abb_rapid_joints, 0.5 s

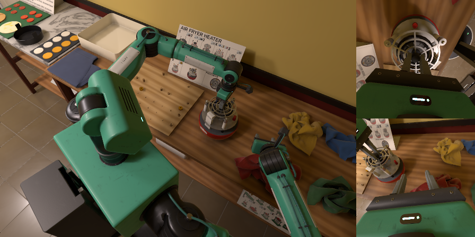R joints 68 69 -68 132 54 -51 39, 567 -216 1101, 69 42 -59, 52 -85 0, 52. L joints 100 20 -101 87 100 -83 -11, 619 40 1042, -1 0 -100, -97 -24 1, 23. Torso joints 676. Base. Camera -10 -323 1887, 40 43 -81, 74 -67 1
T_ROB_R: MoveAbsJ [68.5,68.5,-67.6,131.6,54.4,-51.1,39.4], vmax, fine, tool0;
T_ROB_R: g_MoveTo 51.9;
T_ROB_L: MoveAbsJ [99.6,20.0,-101.0,87.2,99.6,-83.1,-10.6], vmax, fine, tool0;
T_ROB_L: g_MoveTo 22.5;
Set_torso [676.3];
Set_base [0.0,0.0,0.0];

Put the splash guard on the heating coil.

T_ROB_L: MoveAbsJ [99.6,19.9,-101.0,87.1,99.7,-83.2,-10.6], vmax, fine, tool0;
T_ROB_L: g_MoveTo 35.5;
Set_base [0.1,0.2,0.0];
